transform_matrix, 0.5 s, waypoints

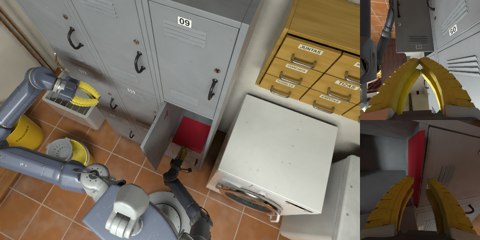R 501 135 644, 94 21 -28, -27 -6 -96, 30. L 297 476 1300, 39 -73 -57, 88 47 0, 0. Camera 132 -128 2229, 31 25 -92, 60 -80 -1
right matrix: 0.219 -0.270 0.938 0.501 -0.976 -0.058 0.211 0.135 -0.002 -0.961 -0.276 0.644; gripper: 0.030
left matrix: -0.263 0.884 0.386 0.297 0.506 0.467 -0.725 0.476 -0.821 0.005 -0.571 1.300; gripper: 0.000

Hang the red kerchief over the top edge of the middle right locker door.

right matrix: 0.220 -0.271 0.937 0.533 -0.976 -0.060 0.211 0.142 -0.001 -0.961 -0.278 0.646; gripper: 0.020
left matrix: -0.263 0.884 0.386 0.297 0.506 0.467 -0.725 0.476 -0.822 0.004 -0.570 1.300
